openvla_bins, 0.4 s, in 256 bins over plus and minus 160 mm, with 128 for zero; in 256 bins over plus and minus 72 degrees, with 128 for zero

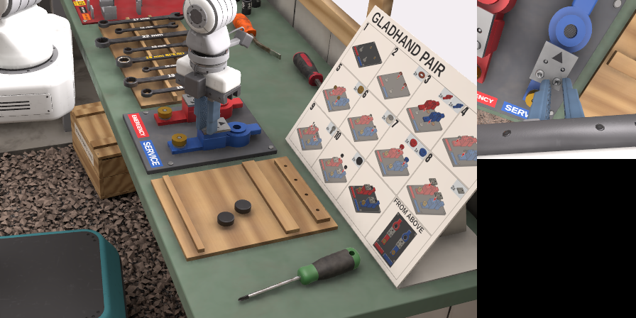R -58 -63 1330, -5 82 57, 78 39 -49, 14. Base. Camera 775, 5 -82 -57

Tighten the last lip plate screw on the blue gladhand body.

132 129 127 132 58 80 56 128 128 128
